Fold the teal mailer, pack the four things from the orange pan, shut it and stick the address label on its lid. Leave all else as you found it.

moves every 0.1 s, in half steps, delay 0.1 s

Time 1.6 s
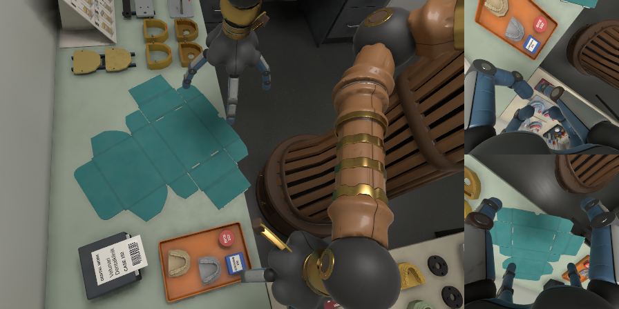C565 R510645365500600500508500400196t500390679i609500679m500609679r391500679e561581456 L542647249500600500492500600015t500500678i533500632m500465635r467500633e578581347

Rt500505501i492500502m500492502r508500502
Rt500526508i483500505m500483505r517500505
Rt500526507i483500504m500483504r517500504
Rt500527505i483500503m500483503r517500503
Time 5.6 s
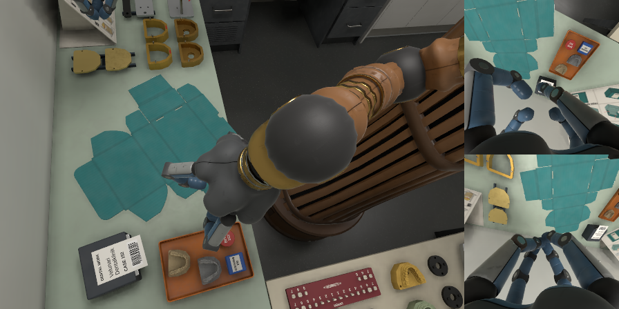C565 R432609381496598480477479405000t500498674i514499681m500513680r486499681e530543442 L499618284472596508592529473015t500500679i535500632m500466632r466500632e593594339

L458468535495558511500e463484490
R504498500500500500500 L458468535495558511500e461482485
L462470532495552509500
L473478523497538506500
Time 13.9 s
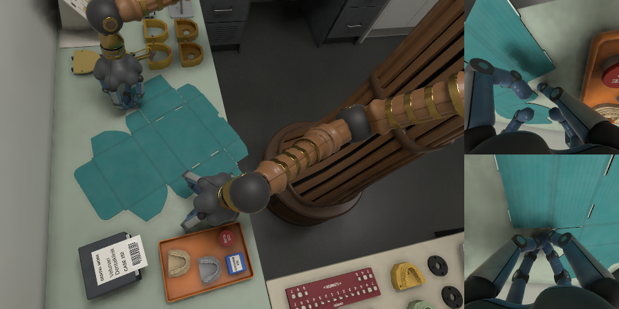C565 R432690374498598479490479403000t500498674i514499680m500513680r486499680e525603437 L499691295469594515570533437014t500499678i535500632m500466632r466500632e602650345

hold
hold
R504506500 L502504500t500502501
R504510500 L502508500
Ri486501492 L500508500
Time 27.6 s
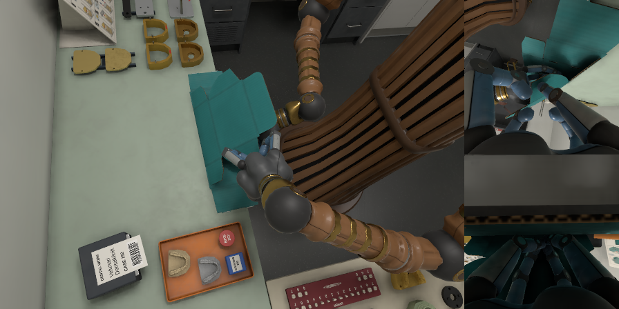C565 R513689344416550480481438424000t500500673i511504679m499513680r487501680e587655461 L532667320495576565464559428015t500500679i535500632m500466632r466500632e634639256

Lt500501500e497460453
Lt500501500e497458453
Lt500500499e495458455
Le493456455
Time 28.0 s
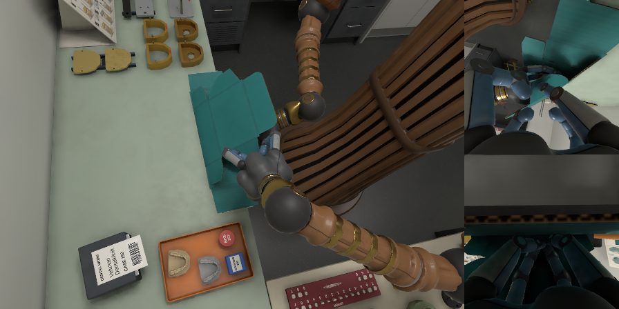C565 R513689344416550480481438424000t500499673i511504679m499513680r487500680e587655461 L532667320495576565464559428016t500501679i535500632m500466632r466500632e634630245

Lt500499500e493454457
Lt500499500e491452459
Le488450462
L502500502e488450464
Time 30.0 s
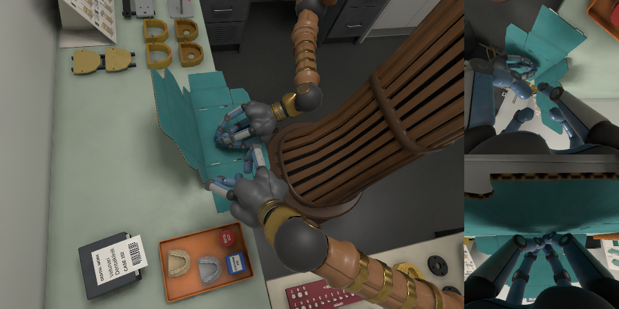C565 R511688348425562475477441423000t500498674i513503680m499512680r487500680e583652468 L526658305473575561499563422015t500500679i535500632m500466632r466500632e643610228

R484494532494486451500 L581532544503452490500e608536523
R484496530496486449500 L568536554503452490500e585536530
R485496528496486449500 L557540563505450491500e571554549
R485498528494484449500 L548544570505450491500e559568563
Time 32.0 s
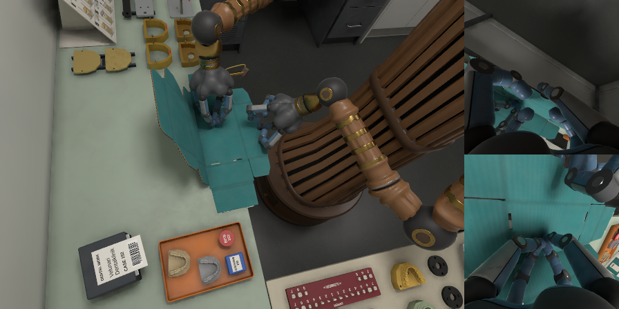C565 R504689364514590458454468417000t500499673i513503680m500513680r488502679e559635475 L541698364443582504582557494015t500500679i535500632m500466632r466500632e638651274

L500498500
hold
L500488500500500502500
L496472498500500504500
L495458495501500510500t500499500
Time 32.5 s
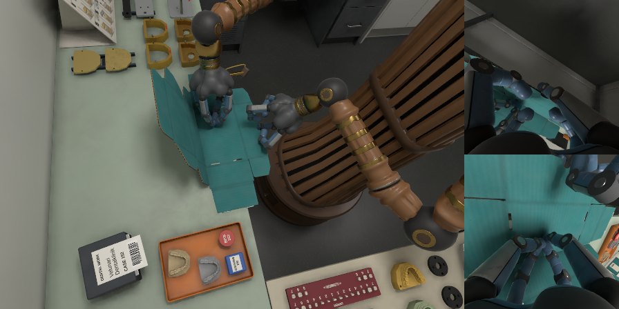C565 R504689364514590458454468417000t500499673i513503680m500513680r488502679e559635475 L541696364442581504581558494016t500501679i535500632m500466632r466500632e638651274

L491450495500500514500t500498499
L483450494500500514500
L475452493502500516500
R504514500 L465460490502500516500t500492496
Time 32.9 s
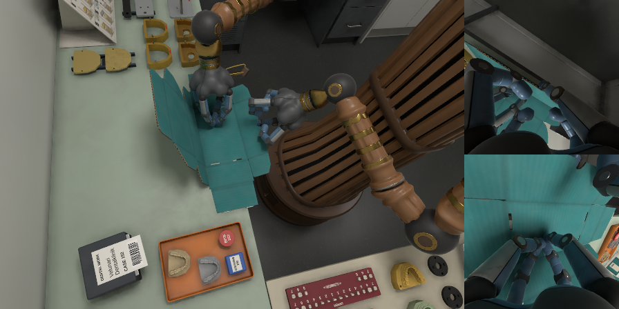C565 R504689364514590458454468417000t500499673i513503680m500513680r488502679e559635475 L537686363434575505575566494021t500507682i535500632m500466632r466500632e637650272

L455470487500500516500t500490494e500500500
L451482486500500516500t500488494
L451490486502500518500t500488493
L457498489502500516500t500489494
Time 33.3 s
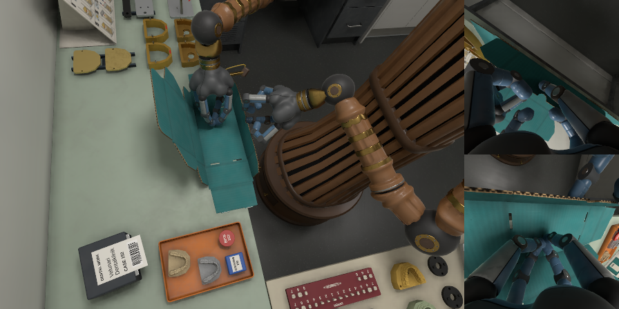C565 R504689364514590458454468417000t500499673i513503680m500513680r488503679e559635475 L528680360426567505567574495017t500502680i535500632m500466632r466500632e637649271

L467504490501500512500
L481506494
Lt500499500
Lt500501501
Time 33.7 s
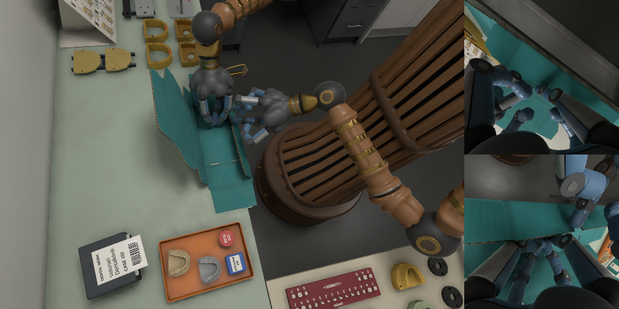C565 R504689364514590458454468417000t500499673i513503680m500513680r488503679e559635475 L522680359422562506562578495009t500494675i535500632m500466632r466500632e637649271

Rt500491506
Rt500487507i486501492 Lt500500499
Rt500482509 L510500501500500498500t500501500
Rt500479511 L525496507499500492500t500503501
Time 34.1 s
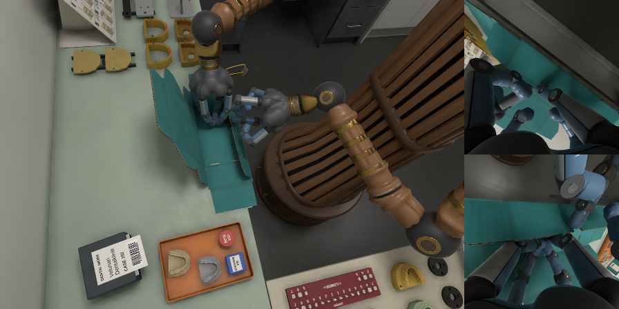C565 R504689364514589458454468417000t500498674i513503680m500512680r488502679e559635475 L522680359422562506562578495008t500494675i535500632m500466632r466500632e637649270

Rt500490506i487501492 L545496507498502486500t500505503
Rt500495503 L566498508498506482500
Rt500497502 L574488485498512480500t500504503
L572474454496522479500t500504502e512450419
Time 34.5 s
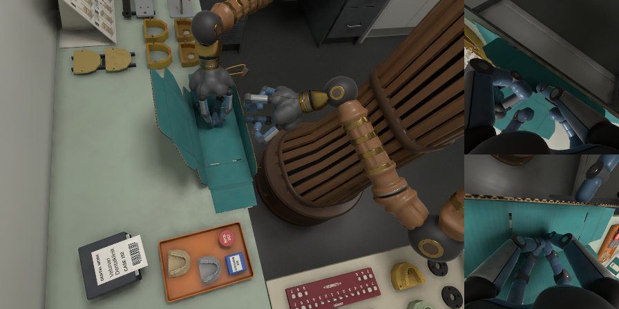C565 R504689364514589457454468417000t500498673i513503679m500512680r488502678e559635475 L535679359430571508571570491014t500499678i535500632m500466632r466500632e637646265

R504502502 L559470430497528477500t500502501
R501486506t500496503 L542476416499530478500
R494464515500500500500 L527482413499530478500t500499500e515402393
R491442527496498503500 L513490407498530480500e532414417
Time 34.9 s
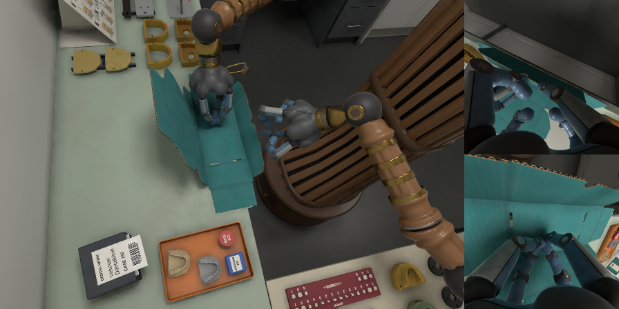C565 R503686365514590458454468417000t500498674i513502679m500512680r487500680e558635476 L545674342445581520577559474016t500501679i535500632m500466632r466500632e641628242

R491438541487490509500 L507494404498530482500e527406423
R493448558476480513500 L506494400498530482500e506384416
R492458570470472519500 L496496401498530482500e487374422
R491468571465470520500 L481502403500528482500e473382438
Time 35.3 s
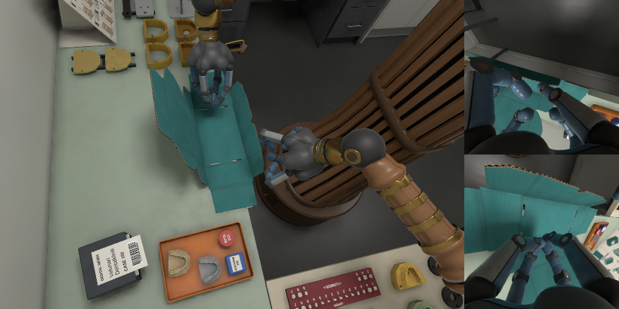C565 R501673378511582443473448419000t500498674i513502679m500512680r487500680e566635487 L545673318464588530575547454015t500500679i535500632m500466632r466500632e645605225

R491472571465470520500 L462510413500520486500
R491474571465470520500 L440522428501512492500
R492472570465470520500m501487492 L430528447
R490474567466470518500 L433526458
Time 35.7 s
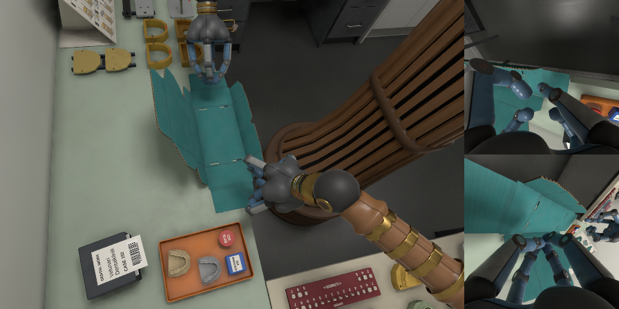C565 R499667391513568428497428431000t500498674i513502679m500512679r487500680e578638495 L534678304471590534574543448015t500500679i535500632m500466632r466500632e636592220

R493478558472474517500 L449520470498500500500
R497484538480482512500 L466514482
R500492520489490505500 L483508490
R501496508496496502500
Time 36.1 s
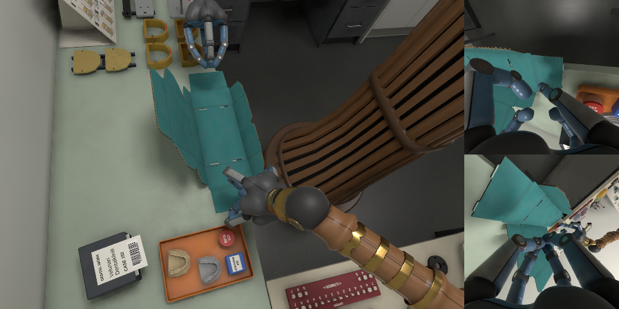C565 R498663400519557420513418444000t500498674i513502679m500512679r487500680e580638496 L525681299472590533574543448015t500500679i535500632m500466632r466500632e631593221

hold
hold
hold
hold
Rt500487505i507498501m500507501r493500501
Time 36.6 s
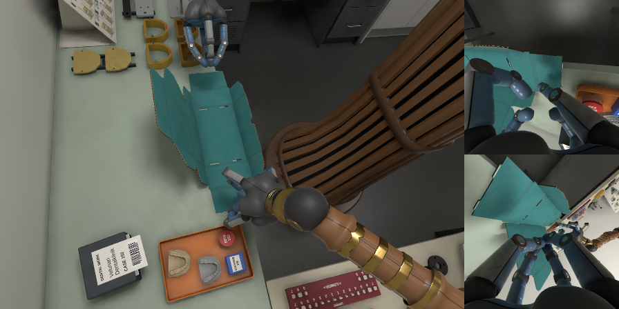C565 R498663400519557420513418444000t500498674i513502679m500512679r487500680e580638496 L525681299471590533574543448015t500500679i535500632m500466632r466500632e631593221

Rt500490501
Rt500489501i507499501m500507501r493500501
Rt500489500i516499506m500505500r484500506
Rt500487502i516500506r484500506
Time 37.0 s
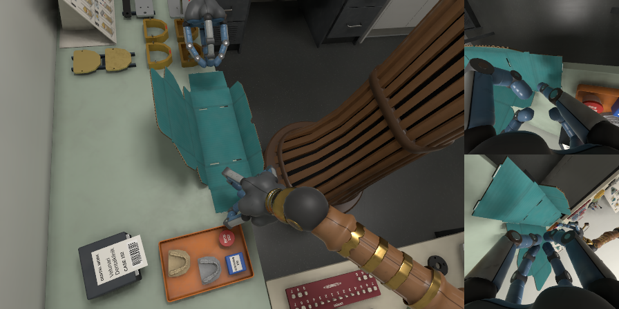C565 R498663400519557420513418444013t500486675i521500681m500518680r479500681e580638496 L525681299471590533574543448015t500500679i535500632m500466632r466500632e631593221

Rt500484503i517500505r483500505
Ri517500504r483500504
Ri517500503r483500503
Ri517500503r483500503
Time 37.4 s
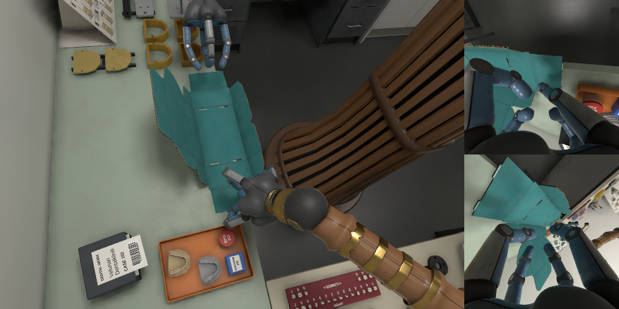C565 R498663400519557420513418444032t500469678i543500688m500520679r457500688e580638496 L525681299471590533574543448015t500500679i535500632m500466632r466500632e631593221

Ri518500502r482500502
Ri517500501r482500501
Ri514500500r486500500
R502500500i512500499r488500499
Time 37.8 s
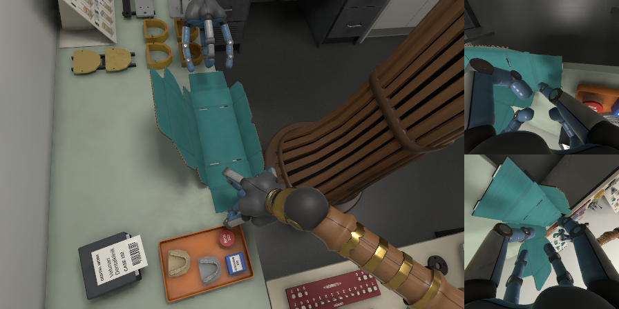C565 R498663400519557420513418444032t500468679i564500690m500520679r435500691e580638496 L525681299471590533574543448015t500500679i535500632m500466632r466500632e631593221

R502512500t500501499i511500498r489500498
R504524500t500504497i511500498r489500498
R504532498t500504497i513500498r488500498
R502534498t500501499i514500497r487500497
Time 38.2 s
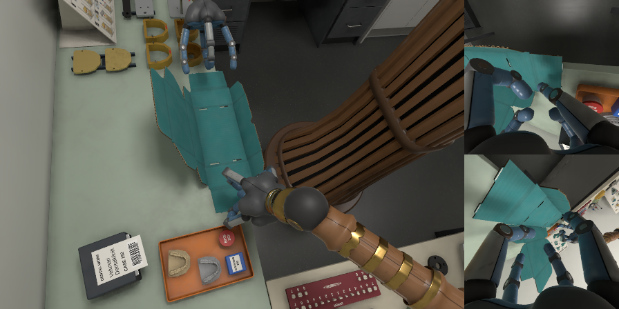C565 R498668400519557420513418445029t500472676i580500688m500520679r420500688e581639495 L525681299471590533574543448015t500500679i535500632m500466632r466500632e631593221

R502534498t500496503i513500497r487500497
R502534498i512500496r487500496e498502496
R504536500i513500496r487500496
R504534500i513500496r487500496
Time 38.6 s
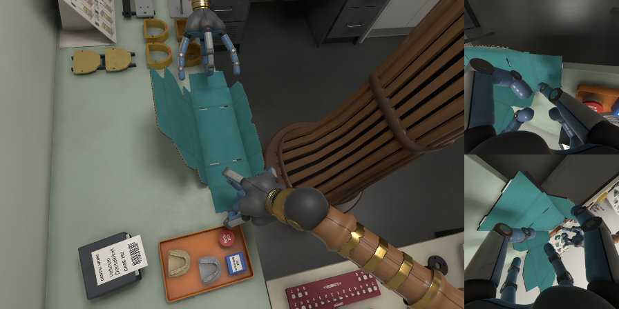C565 R498675400519557420513418445033t500468679i594500685m500520679r406500685e582641493 L525681299471590533574543448015t500500679i535500632m500466632r466500632e631593221

R505532495i514500495r487500495
R506528487i512500495r488500495
R510520469i511500495r489500495
R514510451i511500494r488500494
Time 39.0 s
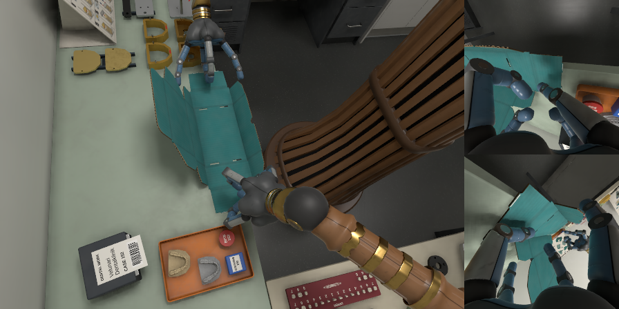C565 R499682397519557420513418445033t500468679i610500679m500520679r390500679e583643490 L525681299471590533574543448015t500500679i535500632m500466632r466500632e631593221

R515504441i511500494r488500494e492506481
R515502443i511500494r489500494
R513498457r489500494
R509498473i505500497r490500493 L502498502
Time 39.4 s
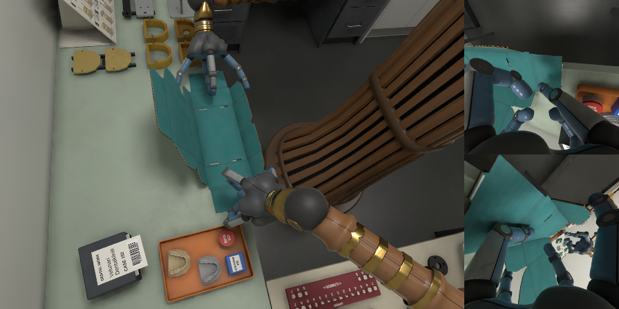C565 R502683385519557420513418444033t500468679i623500672m500520679r376500672e582645486 L525681299471590533574543448015t500500679i535500632m500466632r466500632e631593221

R506500487r491500494
Rr492500494
R502498502r495500496
hold
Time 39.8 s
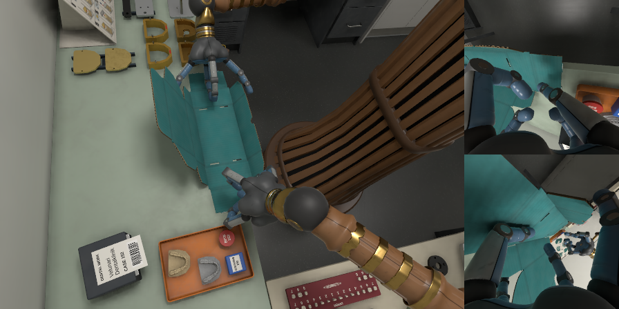C565 R502683382519557420513418444033t500468679i627500670m500520679r365500665e583645485 L525681299471590533574543448015t500500679i535500632m500466632r466500632e631593221

hold
hold
Ri488500507r512500508
Ri484500508r515500509
Ri484500507r515500509
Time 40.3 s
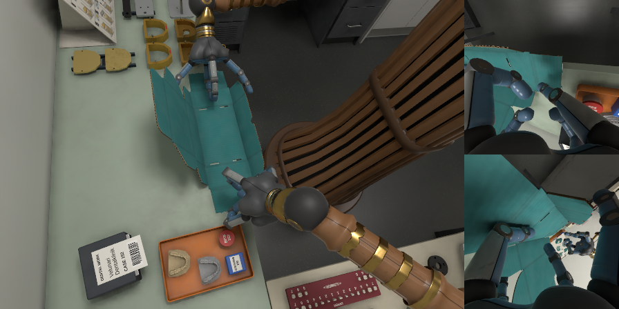C565 R502683382519557420513418444033t500468679i618500675m500520679r373500669e583645485 L525681299471590533574543448015t500500679i535500632m500466632r466500632e631593221

Ri483500506r516500507
Ri483500505r516500507
Ri483499505r516500506
Ri483498504r517500505
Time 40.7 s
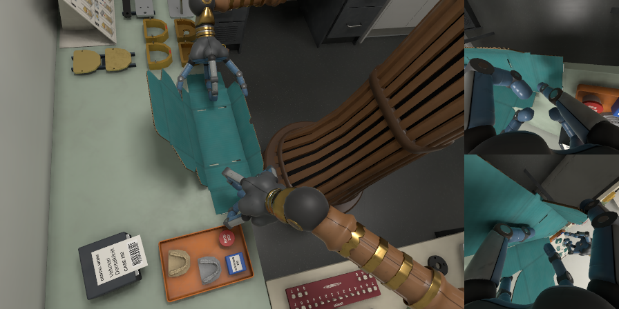C565 R502683382519557420513418444033t500468679i603501680m500520679r387500676e582645485 L525681299471590533574543448015t500500679i535500632m500466632r466500632e631593221

Ri485497503r517499505
Ri490497501r517499504
Ri493498501r517498503
Ri494498501
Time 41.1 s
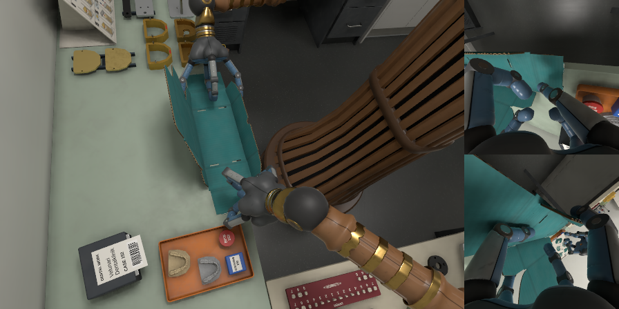C565 R502683382519557420513418444033t500468679i588498683m500520679r407500682e583645485 L525681299471590533574543448015t500500679i535500632m500466632r466500632e631593221

hold
hold
hold
hold
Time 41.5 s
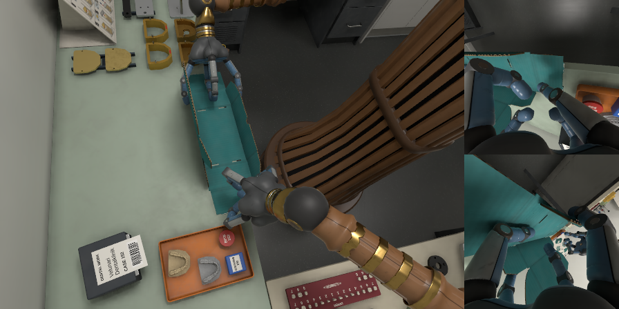C565 R502683382519557420513418444033t500468679i586497684m500520679r413499682e583645485 L525681299471590533574543448015t500500679i535500632m500466632r466500632e631593221

L500512502
L498524504
L496534503
R502500498 L496536502e489516509
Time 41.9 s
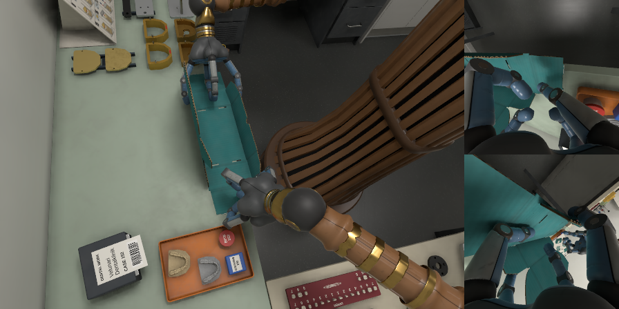C565 R502683382519557420513418444033t500468679i585497684m500520679r413499682e583645485 L525685300471590533574543448015t500500679i535500632m500466632r466500632e630596222

R503500490 L498530502e491512507
R507498479 L500520500
R510500471 L504510502
R510500467 Lt500502501
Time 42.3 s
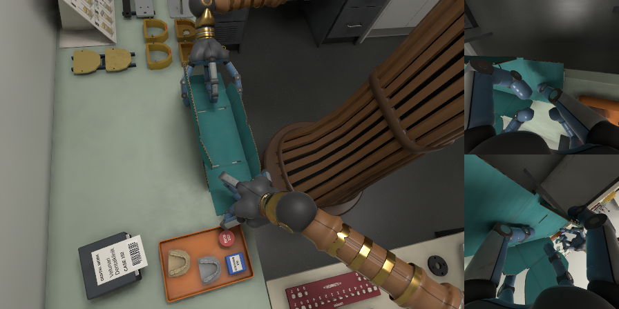C565 R503683379519557420513418444033t500468679i585496684m500520679r413498682e582646483 L524691300471590533574543448011t500497677i535500632m500466632r466500632e629598223

R510502469 L502502502t500503501
R509506477
R506510487 Lt500506503
R502512496 Lt500507504
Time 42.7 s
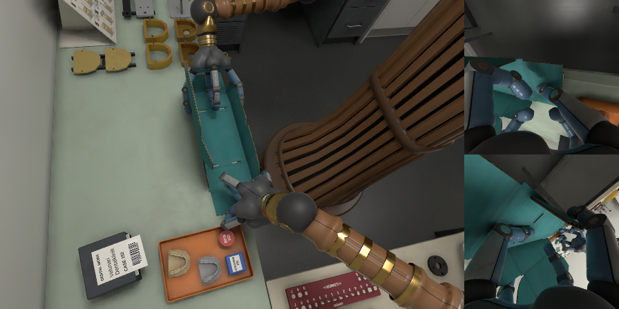C565 R504684373519558420513418444032t500468679i584496684m500520679r414498682e582647481 L524691300471590533574543448011t500496676i535500632m500466632r466500632e629598223

R502512498i496499500
Rt500497500i494498500 Lt500507504
Rt500495501i493498501 Lt500508504
Rt500492501r504499500 Lt500509505
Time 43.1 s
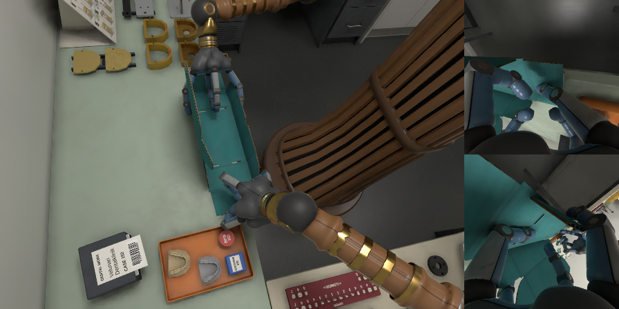C565 R504685373518559422514419442030t500470678i582496684m500520679r414499682e581646481 L524691300471590533573543448012t500497677i535500632m500466632r466500632e629598223

Rt500490502i495500500
Rt500489502i496501500 Lt500510505
R502510500 Lt500510505
Lt500511506
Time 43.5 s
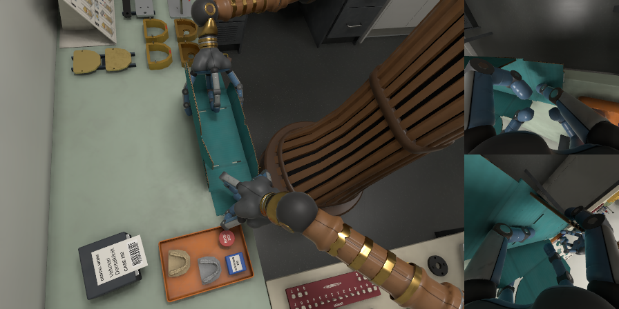C565 R504685373518560422514420442033t500467678i580494684m500520679r414497682e581646481 L524691300471590533573543448012t500497677i535500632m500466632r466500632e629598223

Rt500501501r494505496
Rr494507496 Lt500512506
Rt500501502r494508496 Lt500512506
Rt500498502r500502498 Lt500512506
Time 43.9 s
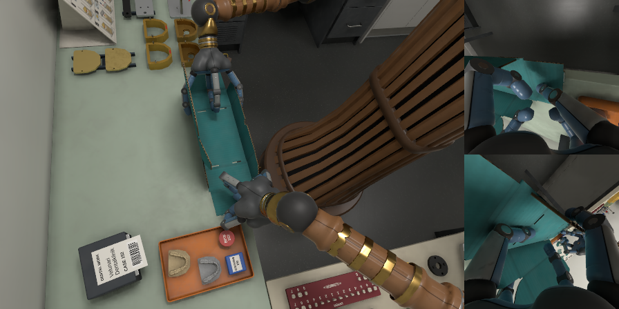C565 R504685373518560422514420442031t500470679i580496684m500520679r409503679e581646481 L524691300471590533573543448012t500498678i535500632m500466632r466500632e629598223

Rt500495501r506497499 Lt500513506
Rt500492501r512491501
hold
Lt500513506
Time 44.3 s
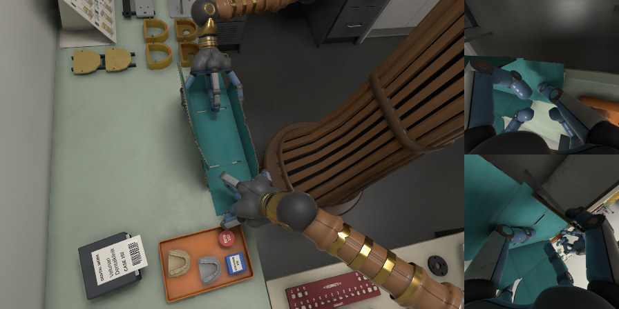C565 R504685373518560422514420442031t500469679i580496684m500520679r413500678e581646481 L524691300470590533573543448013t500498678i535500632m500466632r466500632e629598223

Rt500497500r502502502 Lt500514507
Rr501504502
Rt500495500r501506502
Rt500493501 Lt500514507
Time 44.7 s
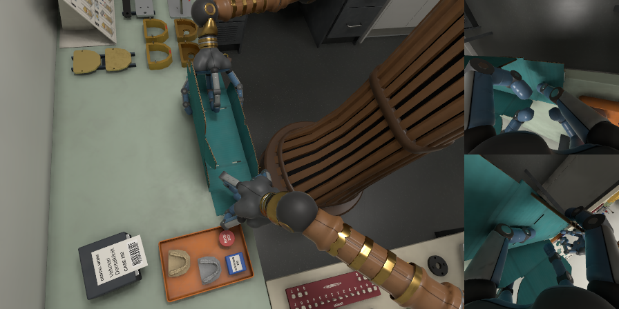C565 R504685373518560422514420442031t500470678i580495684m500520679r415501680e581646481 L524690300470590533573544448013t500499678i535500632m500466632r466500632e629598223

Rt500490502r502503500 Lt500515507
Rt500488502r503499498 L504496500500500502500
L504480502503498506500t500516507
L506454503505496513500
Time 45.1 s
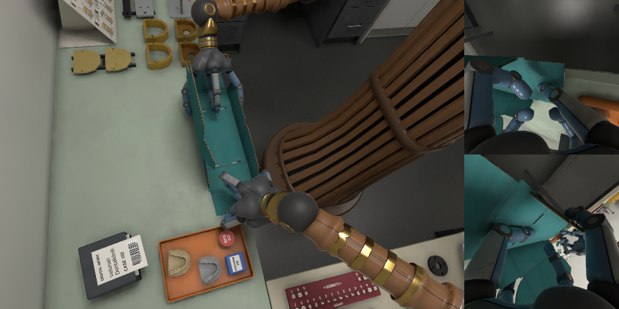C565 R504685372518560422514420442033t500467678i580495684m500520679r415502679e581646481 L524689300469589534573545448018t500504681i535500632m500466632r466500632e632598223

L505426505508496521500
L505408509509496527500t500491496
L500400514511496529500t500487494
L482408530509496523500t500489495e528506501
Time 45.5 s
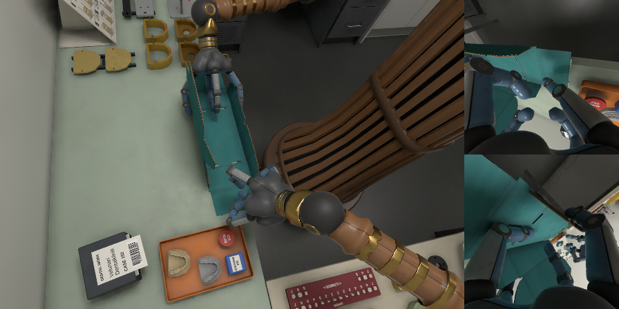C565 R505684372518560422514420441034t500467678i580495684m500520679r415502678e581646481 L524673301453580537565559453023t500508682i535500632m500466632r466500632e646598221

L458428551507498513500
L440446565503500506500
L434456565
L437468541
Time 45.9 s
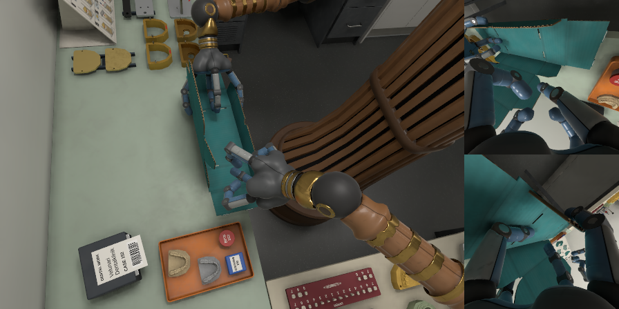C565 R505684372518560422514420442034t500467678i580495684m500520679r415501678e581646481 L514658312446574540560567456015t500500679i535500632m500466632r466500632e634601224

L439484505
L440496481
L441502473e459484503
Rt500502501r502498501 L442504477e459486505
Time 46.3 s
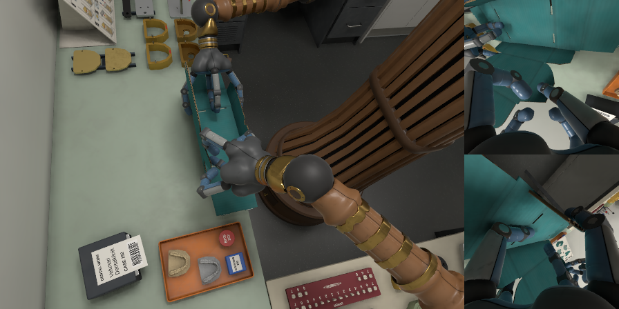C565 R505684372518560422514420441034t500467678i580495684m500520679r412501678e581646481 L500655312446574540560567457015t500500679i535500632m500466632r466500632e623598225

Rt500503502r507497502 L445504487e459492509
Rt500503503r511496503 L454502497e462498512
Rt500500502r514494502 L466500500e469498510
Rt500495502r517493501 L488500499t500499499
